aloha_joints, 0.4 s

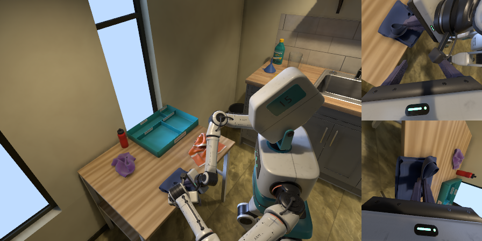R joints 105 -12 -121 90 -109 84 43, 509 8 74, 60 -33 -73, 64 -36 68, 6. L joints 93 53 -91 102 109 -76 -31, 451 163 131, -5 -37 -93, -98 -17 12, 100. Torso joints 330. Base. Camera 293 740 1132, 21 -76 -62, -97 -21 -7
[1.620, 0.917, -1.584, 1.785, 1.895, -1.333, -0.544, 0.78, 1.830, -0.201, -2.117, 1.562, -1.896, 1.464, 0.759, 0.05, 0.330, 0.000, 0.000, 0.000]

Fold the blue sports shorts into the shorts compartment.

[1.621, 0.918, -1.583, 1.786, 1.896, -1.334, -0.544, 0.78, 1.693, -0.258, -2.119, 1.538, -2.042, 1.583, 0.832, 0.04, 0.329, 0.000, 0.000, 0.000]
